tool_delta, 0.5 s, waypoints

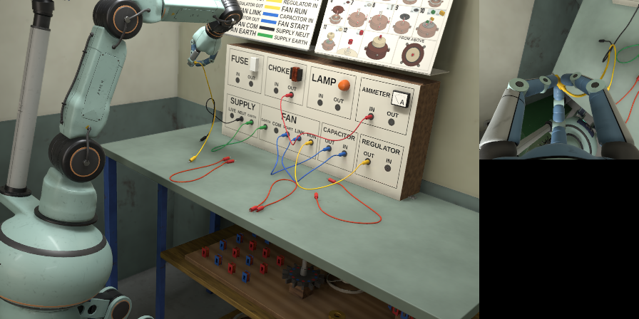R -127 308 1794, -40 73 56, 42 69 -59, 7, tips 0 -11 143, 10 5 145, -10 6 145. Base. Camera 630, 2 34 94, 100 -7 0

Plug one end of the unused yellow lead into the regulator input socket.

R505438409500562566496t500500500i481498490m519497489 B500500500
